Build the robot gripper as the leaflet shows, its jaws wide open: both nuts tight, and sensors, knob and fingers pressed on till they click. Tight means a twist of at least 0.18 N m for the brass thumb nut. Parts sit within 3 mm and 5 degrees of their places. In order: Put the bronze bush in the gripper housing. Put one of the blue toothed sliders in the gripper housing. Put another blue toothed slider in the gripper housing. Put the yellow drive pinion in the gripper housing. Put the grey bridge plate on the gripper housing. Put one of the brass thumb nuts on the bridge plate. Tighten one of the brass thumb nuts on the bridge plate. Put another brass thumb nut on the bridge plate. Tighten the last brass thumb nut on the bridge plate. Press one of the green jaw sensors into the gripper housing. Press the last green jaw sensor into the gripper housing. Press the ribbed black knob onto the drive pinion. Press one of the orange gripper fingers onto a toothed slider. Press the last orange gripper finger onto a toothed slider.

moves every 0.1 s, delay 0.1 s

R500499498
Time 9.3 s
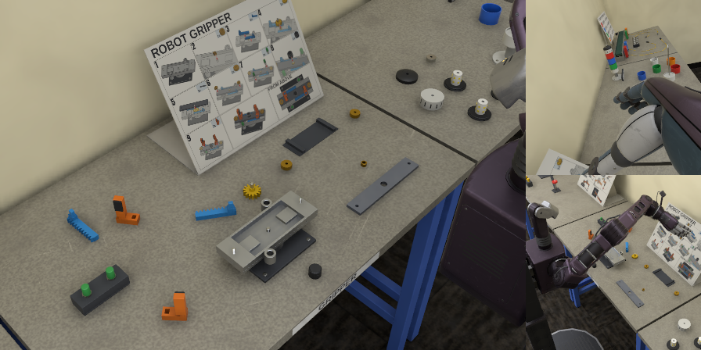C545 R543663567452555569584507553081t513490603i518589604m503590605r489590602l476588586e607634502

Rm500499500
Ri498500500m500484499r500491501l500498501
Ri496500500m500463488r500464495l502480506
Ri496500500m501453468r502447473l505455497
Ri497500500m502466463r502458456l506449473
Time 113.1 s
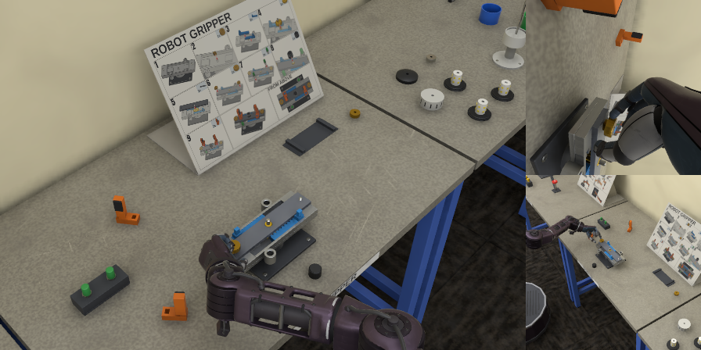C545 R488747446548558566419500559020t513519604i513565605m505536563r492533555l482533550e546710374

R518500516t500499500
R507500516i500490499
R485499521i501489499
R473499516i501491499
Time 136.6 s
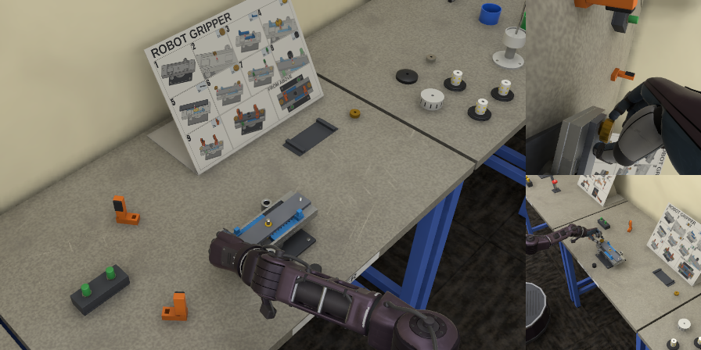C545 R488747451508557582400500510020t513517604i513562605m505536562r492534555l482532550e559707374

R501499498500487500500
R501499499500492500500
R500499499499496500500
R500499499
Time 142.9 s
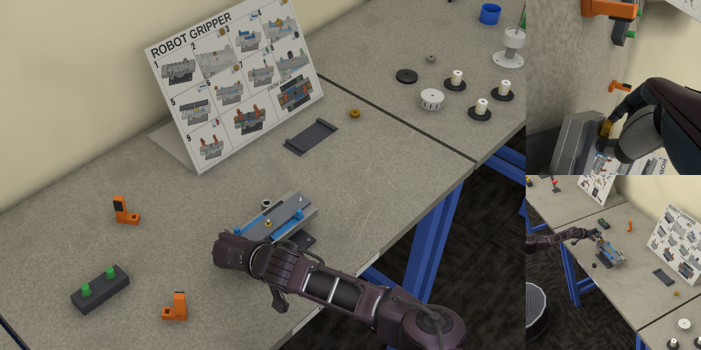C545 R487747450505558581400500506010t512522604i513554605m506536558r492533552l482533547e559708373

R498499499501521500500
R499499499501517500500t507539480i506467482m500500497r500500498l500500498
hold
R501498499
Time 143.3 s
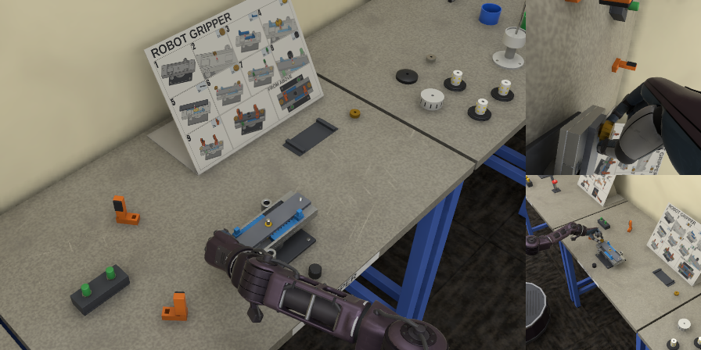C545 R487748451524558578405499530011t509521605i514553604m506536555r492533550l482533545e553714373

R501498500500502499500t509539480i506468483m500501499r500501499l500501499
hold
hold
R501500503500505500500
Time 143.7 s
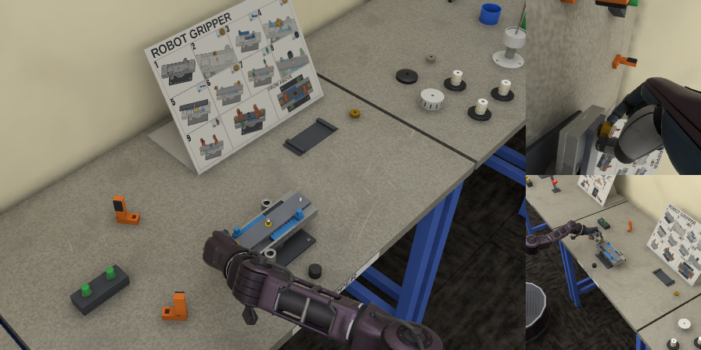C545 R487747450527558577406500533010t512523604i513553604m506537553r492534548l482534544e552714373

R501500504500509500500i506467482r499501499l500501499
R501500504501512500500
R501500504501512499500
hold
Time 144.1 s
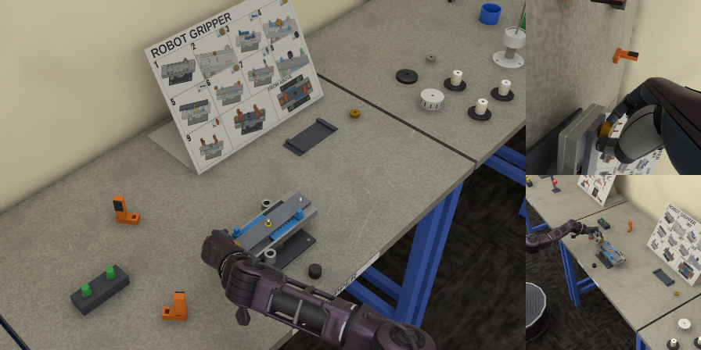C545 R487747450533558574409499541010t512523604i514553604m506537553r492535548l482534543e549715372

hold
R503500503500502500500i505468483r500501499
hold
hold
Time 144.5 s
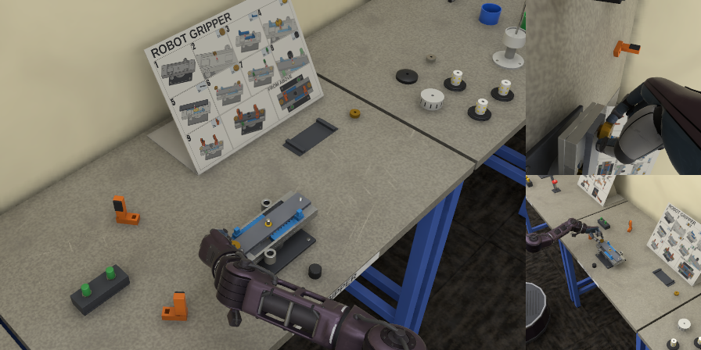C545 R487747450538558572412499547010t512522604i514553604m506537553r491535547l482535543e547716372

R503500502t504521493i502483494
R502500501t501500500i500499500
R502500501500500499500t500498500i500502500r500499500
R502500501500499499500t500496500i500504500
R503500501500497499500t500493499i499507500m500499502r500500501l500500501
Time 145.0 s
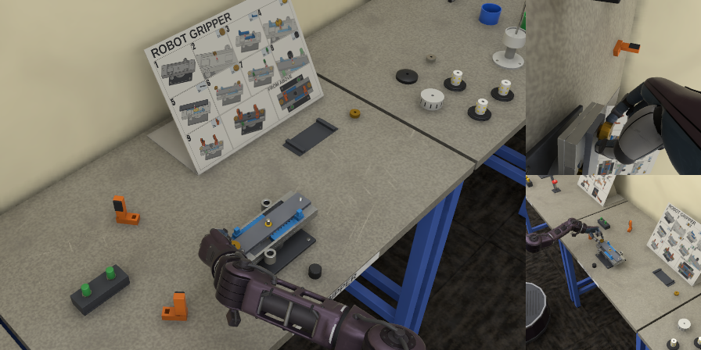C545 R487747450538558572412500547014t512520605i515556605m506537553r492535547l482535543e547716372

R502499499500494500500t500495500i498508501m500500505r500499503l500499502e509495502
R500499498500490500500t500498500i498507500m500499506r500499506l500498505
R500498497500486500500t501501500i499500500m500500505
R501499498500483500500t501502500m500500504
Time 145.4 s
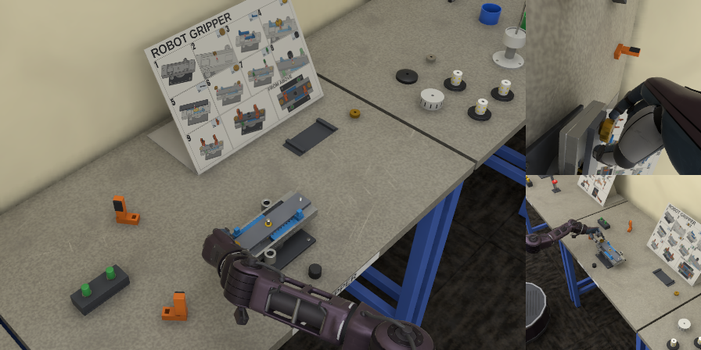C545 R487747451533558575409500541023t512515604i513564605m506537558r492534550l482533545e550714373

R502499498500482500500r500500502l501500501
R502500498500482500500r500500502l501500501
R502500498500482500500m500500501l501500501
R502499499500483500500r500500502l500500502
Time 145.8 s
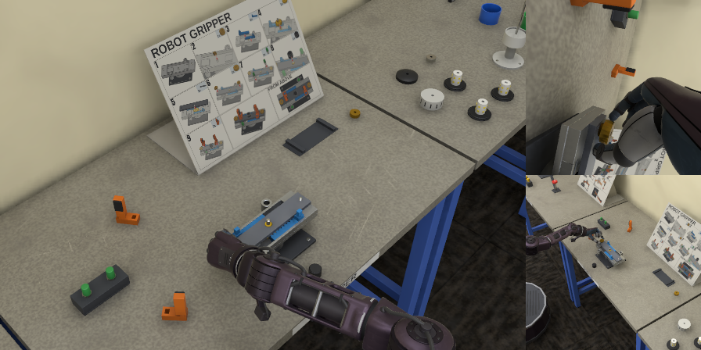C545 R487747450515557580402500518020t513516604i513561605m506537561r492534554l482533548e557712373

R502499499500484500500r500500501
R501499499500488501500
R501499499500492501500
hold
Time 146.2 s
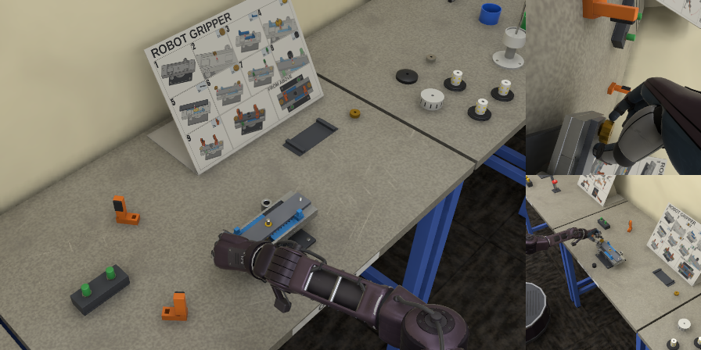C545 R488747450497557582400500497020t513516604i513561605m506537562r492534555l482533550e561705374

R500498499500498500500
hold
hold
hold
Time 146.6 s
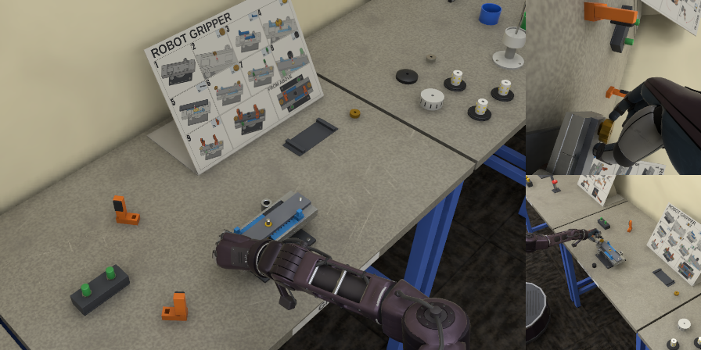C545 R488747451495557582400500494020t513516604i513561605m506537562r492534555l482533550e561703374

R499500498t500505500i500496500
hold
Ri500496500
Rt500504500i500496500
Rt500499500i500496500
Rt501506499i501494499
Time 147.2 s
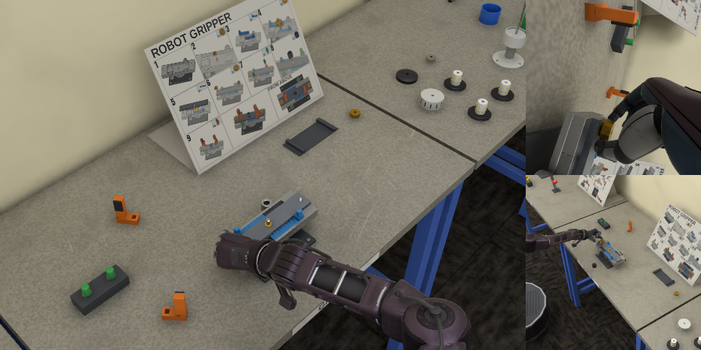C545 R488747450495557582400500494014t513521605i513557605m506537562r492534555l482533550e561703374

Rt502521493i503480493m500500498r500500498l500500498
R498500498500504499500t504534485i506469485m500500497l501500498
R497499498500511499500t504536482i506466481r500500497
R497499498500517500500t504537482i507465481m500500497l501501498
R497498499500520500500r500500498
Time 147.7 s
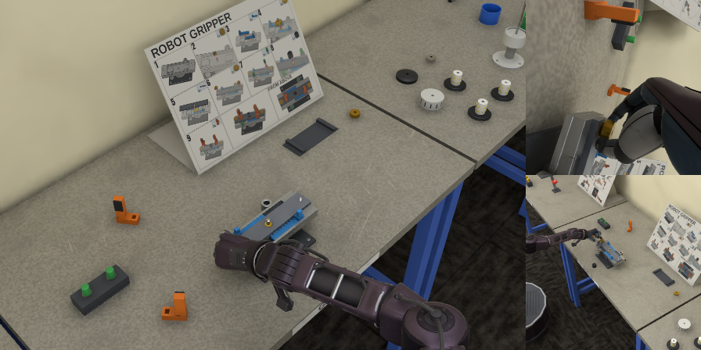C545 R488748450502558582400500502010t512523604i513555605m506537559r492534553l483533548e559709373

R497498499500521500500t506538481m500500497r500500498l500500498
R497498499501521500500i506467482r500500498l500500498
R498498499501517500500
Rm500500498r500500498l500500498
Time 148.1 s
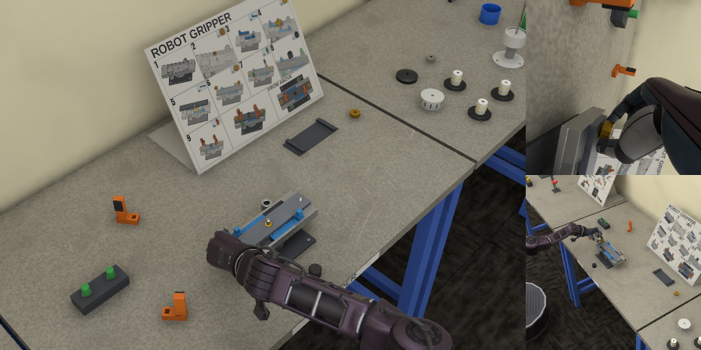C545 R487748450520558579403500525011t510521605i514553604m506537556r492534551l482533546e555713373

hold
Rt507539479m500500498r500501498l500501499
hold
Rt505530488i504475489m500501499
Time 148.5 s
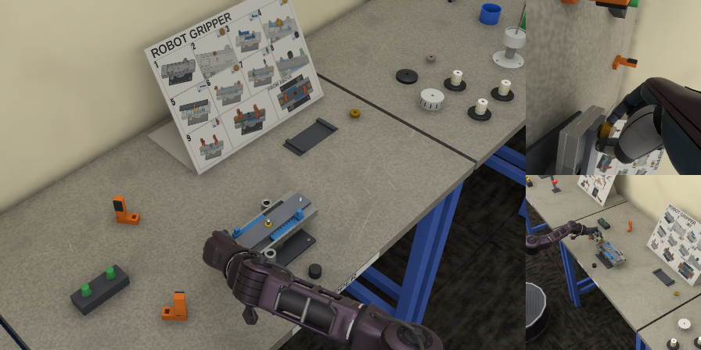C545 R487747450526558577405500533010t512523604i514553604m506537554r492534548l482534544e553715372

Rt501511497i501491497m500500501l500499500
Rt499498500i500501500r500499501
Rt499497500i500502500
R501500500500500500500t500495500i500504500
R501500500500497500500t500493499i500507500m500500503r500500502l500500502
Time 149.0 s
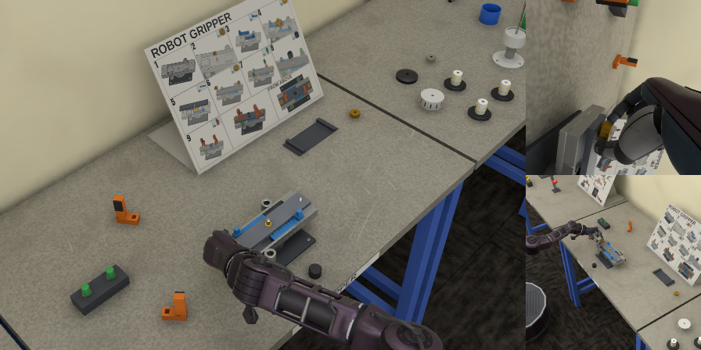C545 R487747450527558577406500533015t512519605i514556605m506537555r492533549l482533544e553715372

R501499499500495500500t500496500i499508501m500500505r500501504
R501498498501491500500t500499500i499505500m499500505l500501504
R501499498501487500500t500502500i499499500m499500504r500500503l501500504
R502500498500484500500t501502500m500500503
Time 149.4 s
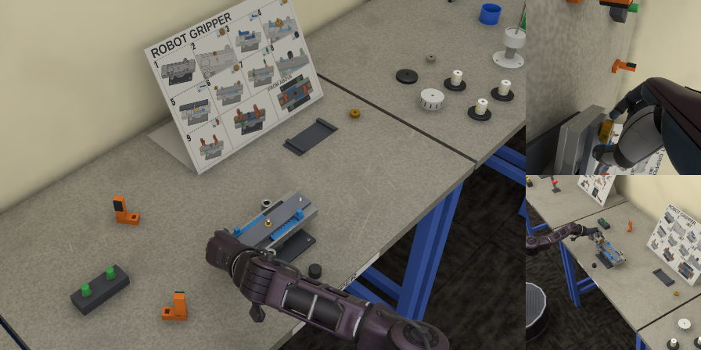C545 R487747450520557579403500525023t512515604i513564605m505537560r492534553l482534547e555714372

R502499499499483500500m500500502r500500502l500499502
R502500498500484500500
R501499499500486500500l500500501
R501499499500489500500
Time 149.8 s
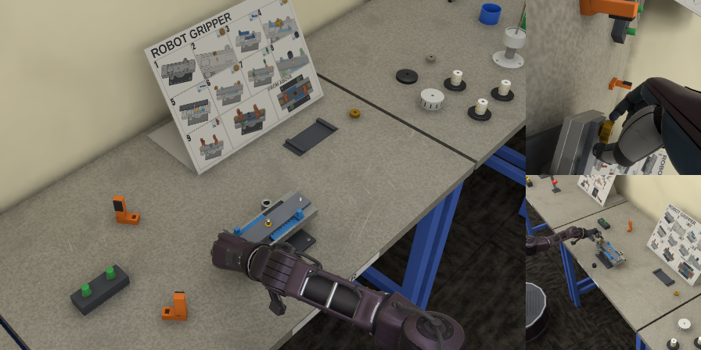C545 R487748450501557582400500501020t513517604i512562605m505536562r492534555l482533550e560708373

R501498499500493500500e501482504
hold
hold
hold
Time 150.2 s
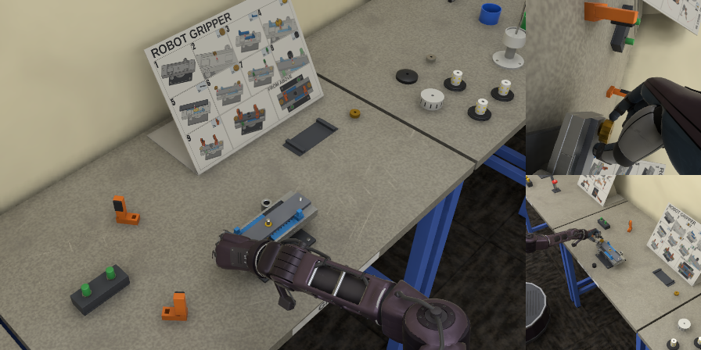C545 R488747450496557582400500495020t513517604i512562605m505536562r492534555l482533550e561704374

hold
R500499499500499500500t500505500i500496500
hold
Ri500496500
R499499499t500504500i500496500
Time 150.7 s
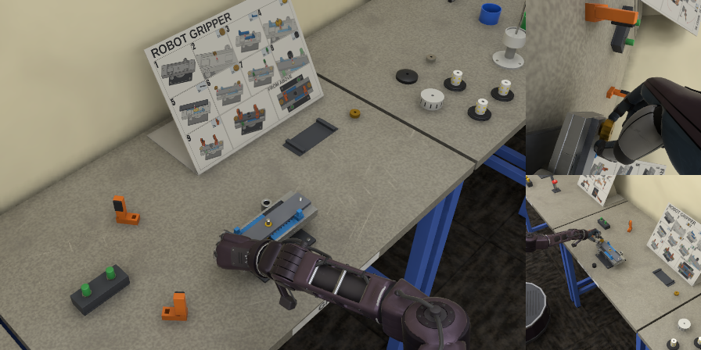C545 R488747450495557582400500494013t513521605i513558605m505536562r492534555l482533550e561703374

Rt500504500i500495500
Rt500506499i501493499
Rt501521493i503480493m500500498r500500498l500500498
R498500498500504500500t504533485i506468484m500500497
R497500498500511500500t504536482i507466481r500500498l501500498
R497499498500517500500t504537481i507465480m500500497r500500498l501500498
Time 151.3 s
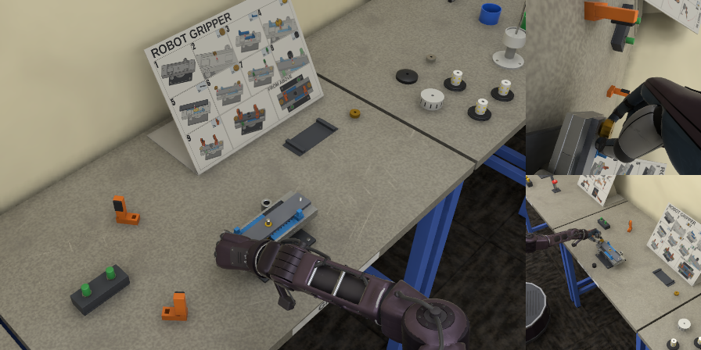C545 R488747450500558582400500500010t513523604i513555605m505536559r492534553l482533548e560706374

R497499499500520500500i507465481r499500498
R497499499501520500500t506538480m500500497r499500498l500500498
R497499499501520500500r500500498l500500498
R498498499501517500500
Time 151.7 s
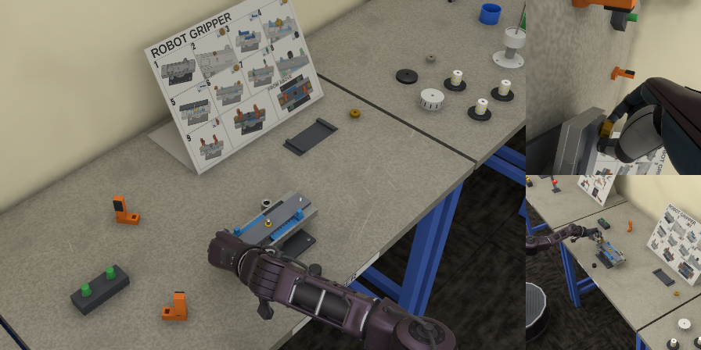C545 R487748450520558579403500524011t510522605i513554604m505537556r492534551l482533546e555713373

Rt508539480i506467482m500500498r500501498l500500498
R500498499500504499500
R501498499500502499500
Rt510539479i506468483m500501498r500501498l500501499
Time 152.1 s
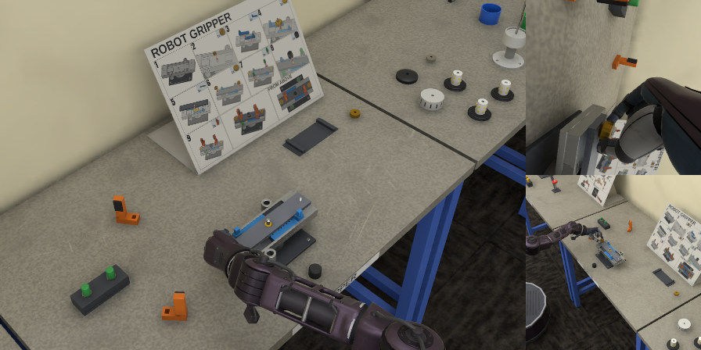C545 R487747450526558577405500532010t512522605i514553604m505537554r492535549l482533544e553715372

hold
R501499502500505500500
R500499503500509500500
R500499503501512499500
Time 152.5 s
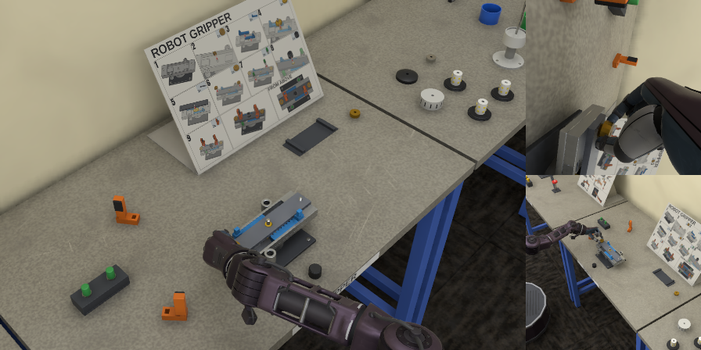C545 R487747450529558576407500536010t513523604i513554604m505538553r492536547l482534543e552715372

R500499503501512499500
R501499503501509500500
hold
hold
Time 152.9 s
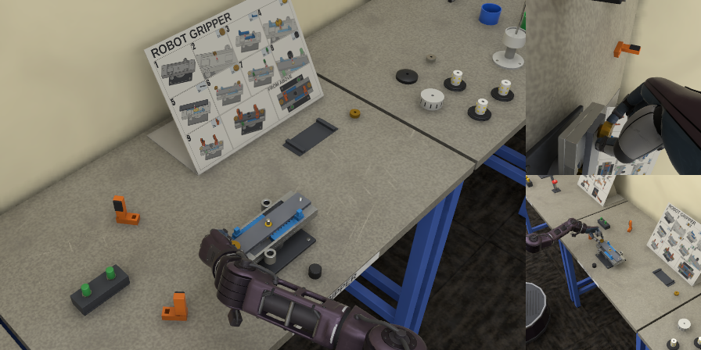C545 R487747450538558572412500547010t513523604i514553604m505538553r492536547l482534543e547716372

hold
R502499502t503522493i502483494
Rt500499500i500499500
Rt500498500i500502500
R503499501t500497499i500504500
Rt500494499i500506500m500499502r500500501l500500501
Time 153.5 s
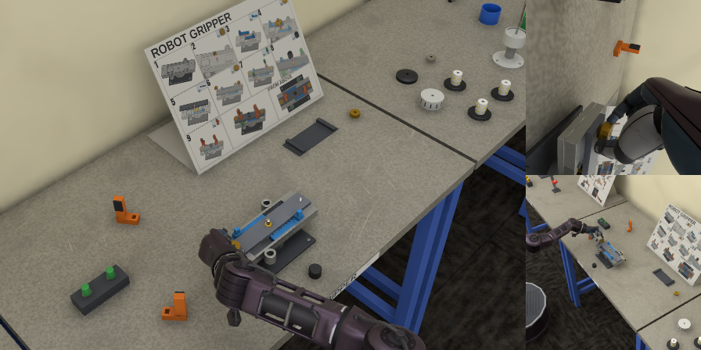C545 R487747450538557572412500547014t513520605i513555605m505538553r492536547l482534543e547716372

R500499498t500495500i500507501m500500505r500498503
R499494498t500498501i500508501m500500506r500499505l500499504
R499488498t500501500i499502500m500500505r500499503
R499482499t500502500i499498500m500500504
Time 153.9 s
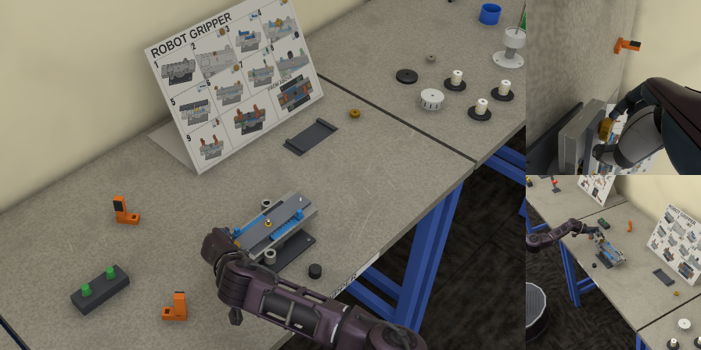C545 R487746451539557572412500548023t513515605i513565605m505537558r492534551l482533546e547715373

R499479499i500497500m500500503r500500502l500500501
R499480499l501500501
R500484499l501500501
R500491499m500500501r500500502l500500501
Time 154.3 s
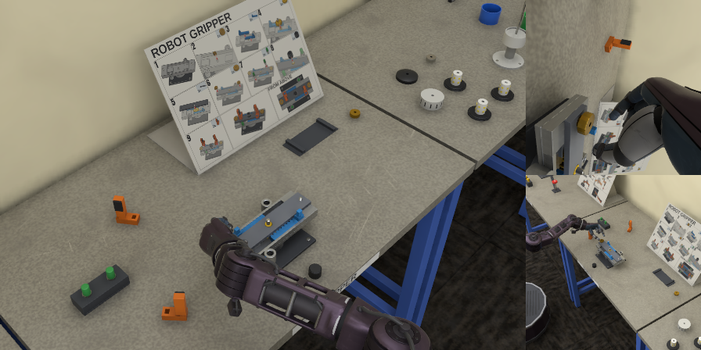C545 R487740451539557572412500548020t513517604i513562605m505537561r492534553l482533548e548713373

Rl500500501
Rl500500502
Rr500500501
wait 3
B503497500
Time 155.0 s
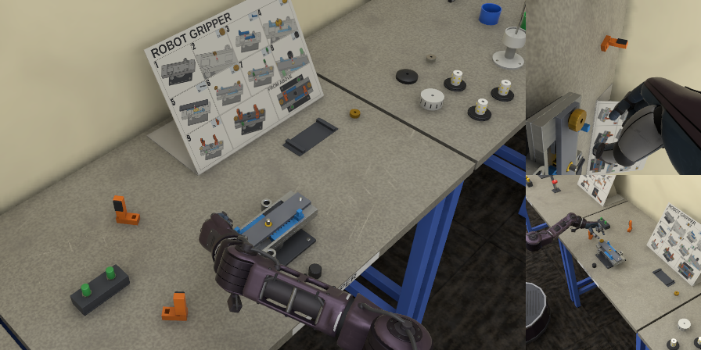C545 R487738451539557572412500548020t513517604i513562605m505537562r492534555l482533550e548712374

B508491500
B514483500
B519475500
B525469500
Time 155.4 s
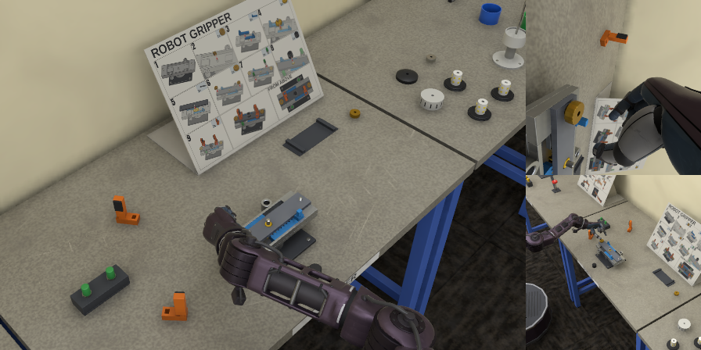C545 R490737455539557572412500548020t513517604i513562605m505537562r492534555l482533550e550712378

B529463500
B533458500
B537453500
R500499499 B541449500
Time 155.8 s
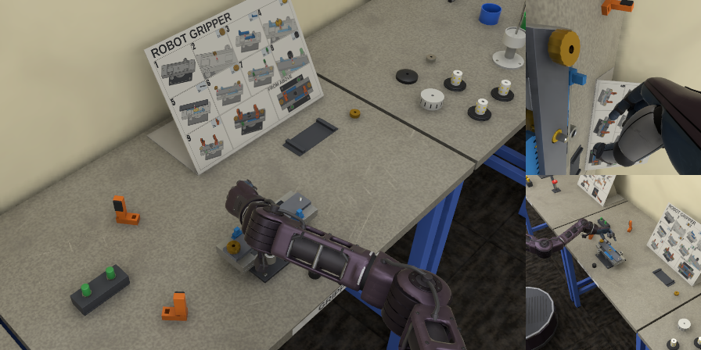C545 R500738474539557572412500548020t513517604i513562605m505537562r492534555l482533550e559712394

B543446500
B544444500
B544444500
B546442500
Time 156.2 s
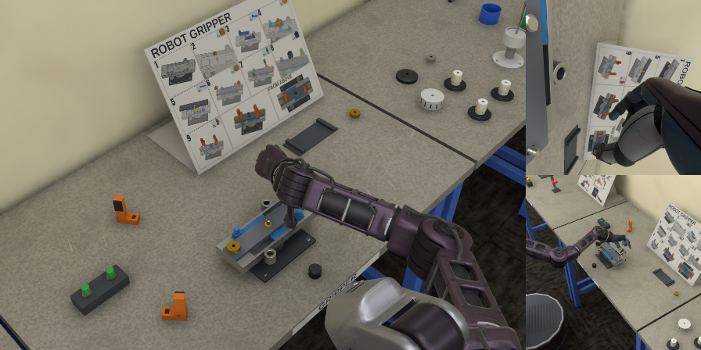C545 R513738499539557572412500548020t513517604i513562605m505537562r492534555l482533550e572712419

B545443500
B543446500
B541448500
B538451500
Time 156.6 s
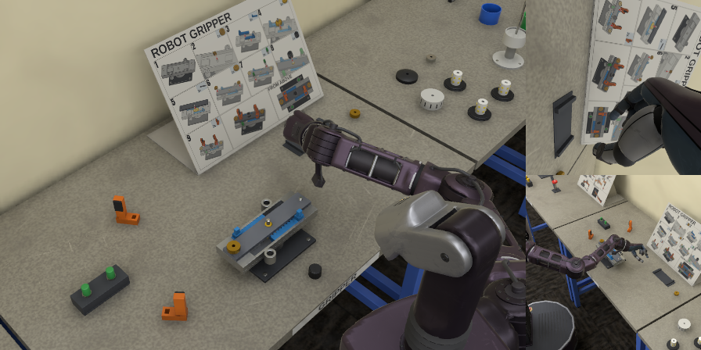C545 R529738528539557572412500548020t513517604i513562605m505537562r492534555l482533550e589712451

B535455500
B531461500
B526467500
B521473501
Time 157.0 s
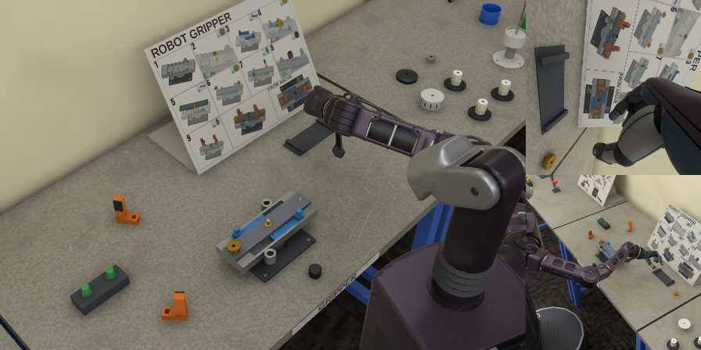C545 R539738548539557572412500548020t513517604i513562605m505537562r492534555l482533550e600712470

B516480500
B511487500
hold
hold
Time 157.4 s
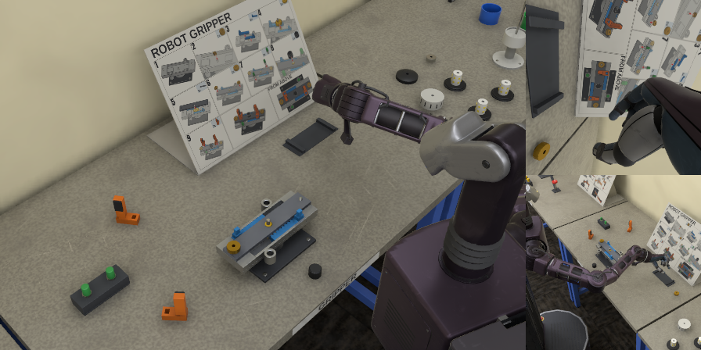C545 R543738554539557572412500548020t513517604i513562605m505537562r492534555l482533550e603712477

hold
hold
hold
R507499506498499501500t500498500i500502500
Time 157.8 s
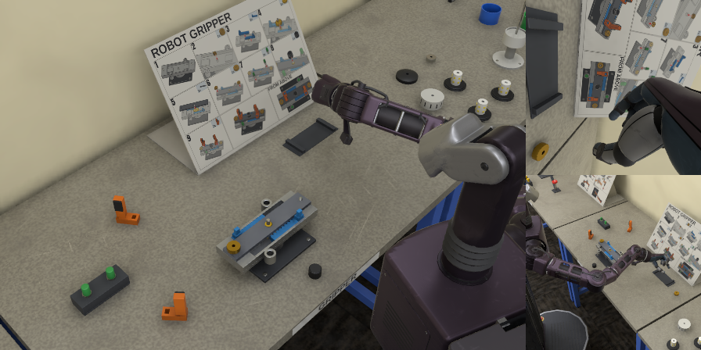C545 R542737554539557572412500548020t513517604i513562605m505537562r492534555l482533550e603712477

R515497512495499502500
R527496522492498504500
R533499528490497505500
R528512525492498505500
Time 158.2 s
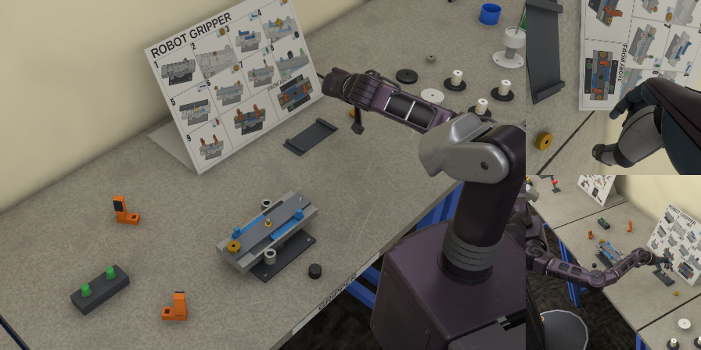C545 R551737561534566567411500545023t513515604i513564605m505537562r492534555l482533550e607708478

R517526516495499503500
R507537507
R503538503
R501533501
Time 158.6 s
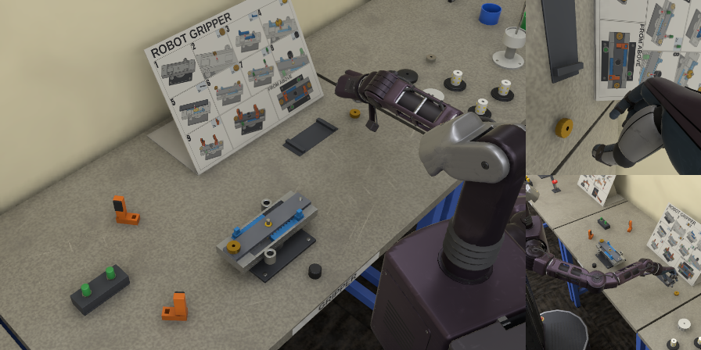C545 R556750566532570564410500544023t513515604i513564605m505537562r492534555l482533550e605712477

R500524500
R500514499500500500500
hold
hold
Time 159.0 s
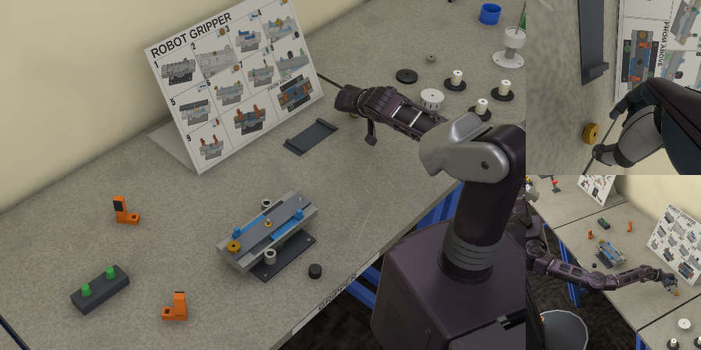C545 R556757567532570564410500544023t513515604i513564605m505537562r492534555l482533550e602715476

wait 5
R500499499
hold
hold
hold
R501503502
R502508505
R503511507
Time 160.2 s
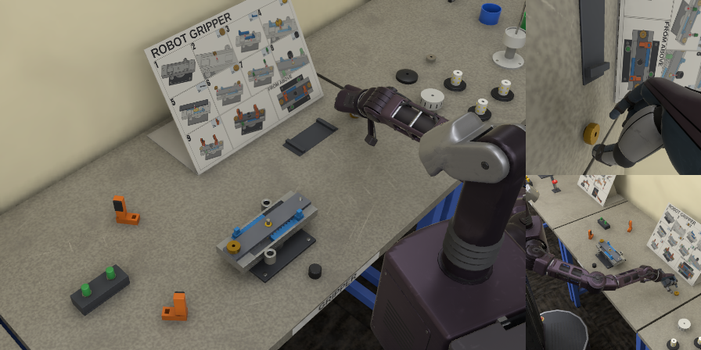C545 R557758567532570564410500544023t513515604i513564605m505537562r492534555l482533550e601715476

R503511506
R503508505
R503506503
hold
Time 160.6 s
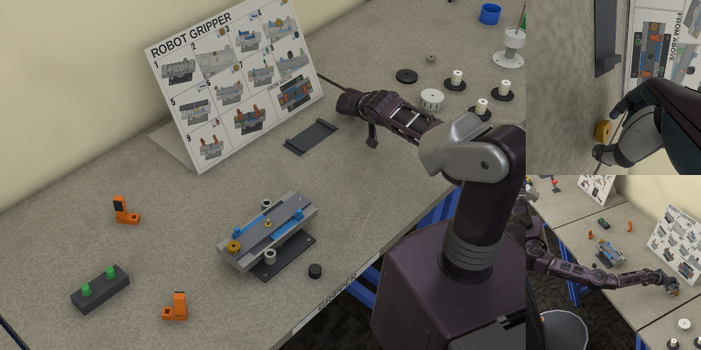C545 R558762570532570564410500544023t513515604i513564605m505537562r492534555l482533550e597715476

R500501500
hold
hold
hold
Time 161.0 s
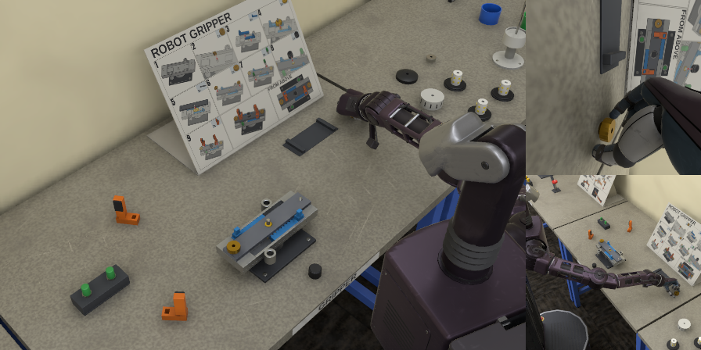C545 R558763571532570564410500544023t513515604i513564605m505537562r492534555l482533550e595715476

Rt500505500i500495500
hold
Rt500505500i500495500
Rt500504500i500495500
Rt500504500i500495500
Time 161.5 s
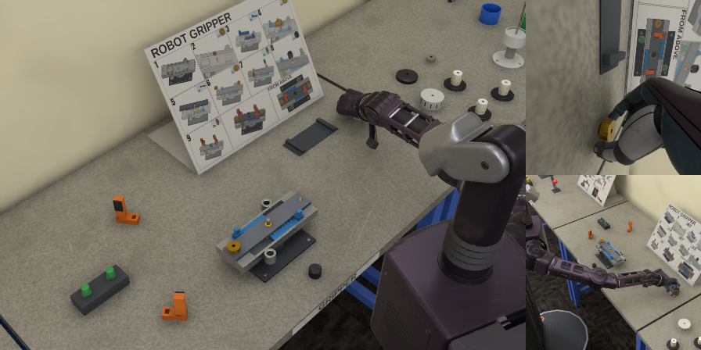C545 R558763571532570564410500544015t513520604i513559605m505537562r492534555l482533550e595715476

Rt500504500i500499500
Rt500503499i500496499
Rt501507498i501491498m500500498r500500498l500500498
Rt501511497i502487496m500500497l501500498
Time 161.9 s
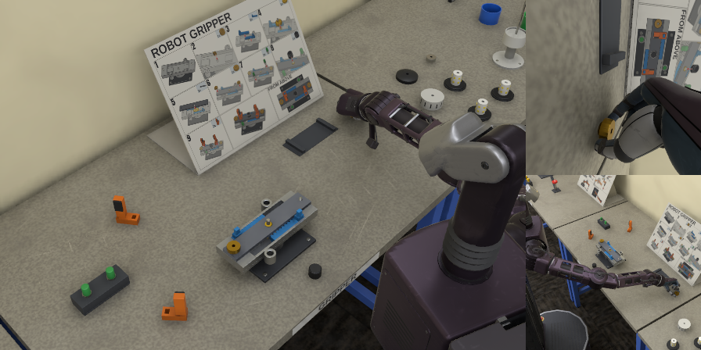C545 R558763571532570564410500544013t513522605i513558606m505537562r492534555l482533550e595715476

Rr500500497
Rt500512497i501488497m500500497l501500498
Rt501512497r500500498
Rm500500497r500500498l500500498
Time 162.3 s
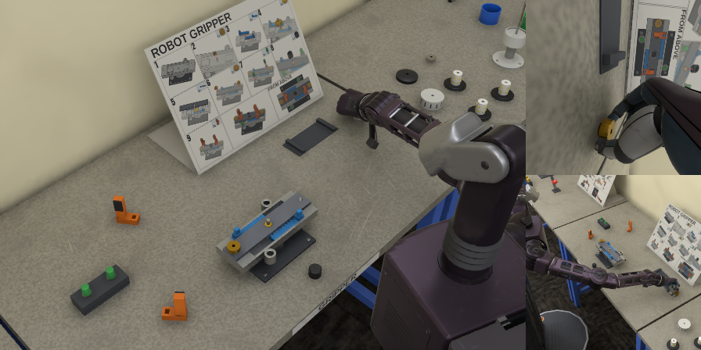C545 R558763571532570564410500544012t513522604i513556605m505537559r492534553l483533548e595715476

hold
Rm500500497r500500498l500500498
R500497498
R500492498m500500498r500500498l500501498
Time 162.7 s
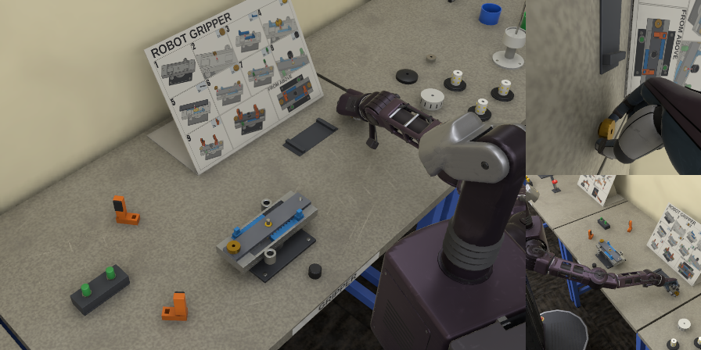C545 R558763571532570564410500544012t513522604i512556605m506537555r492534550l482533545e595715476

R500484499
R499471499t500512497m500501498r500501498
R499459498500499500500
R497450493500498500500
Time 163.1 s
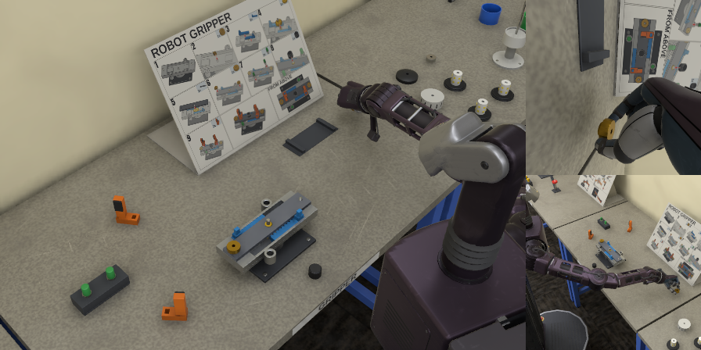C545 R558753571532570564410500544012t513522604i512556605m506538553r492535548l482534544e600712477

R495448487500495500500e526478505
R490459472500489500500r499501499l500501499
R485476459500484500500
R481489450500480500500
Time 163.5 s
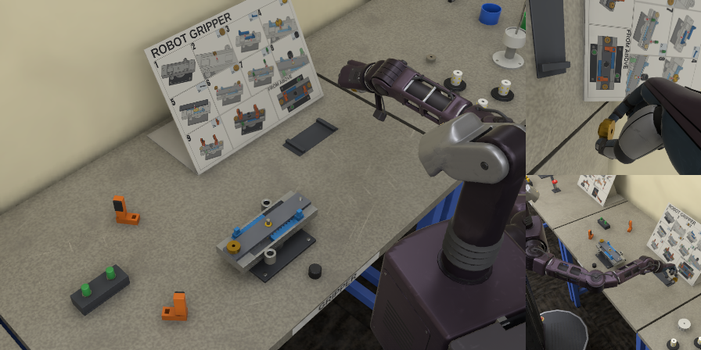C545 R555737562523569568405500532012t512522604i512556605m506538552r491535547l482535543e613706478

R480496448499479500500
R480500448499479500500
R480501448499479500500
R480501449500479500500
